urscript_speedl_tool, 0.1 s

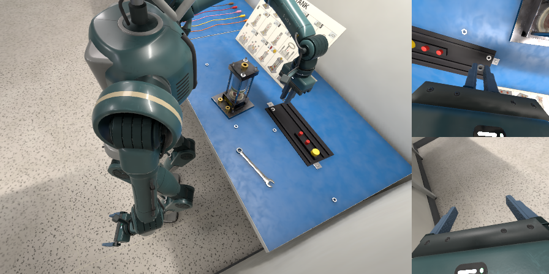R -344 1090 187, -82 57 1, 1 0 100, 110. L 342 567 557, 2 100 0, -46 1 89, 15. Base. Camera 1568, 7 84 55, 100 -9 0

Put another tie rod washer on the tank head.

speedl(in_tool([0.000, 0.000, 0.000, 0.00, 0.00, 0.00]), a=5) # right
rq_move(0) # right
speedl(in_tool([0.054, 0.155, -0.149, 0.05, 0.01, -0.12]), a=5) # left
rq_move(228) # left
set_base([0.000, 0.000, 0.00])
